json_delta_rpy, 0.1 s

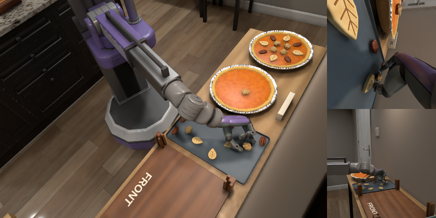R 893 148 858, 76 0 -65, 0 100 0, 19, tips 15 21 122, 16 74 123, 6 36 86, -9 31 78, -18 32 70. Base. Camera 1094 -153 1543, -57 17 -80, 49 85 -17

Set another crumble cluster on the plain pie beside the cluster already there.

{"arm": {"grip": 0.13, "thumb": {"thumb_x": 0.0, "thumb_y": 2.0, "thumb_z": 0.0}, "index": {"index_x": 0.0, "index_y": -4.5, "index_z": -0.5}}}
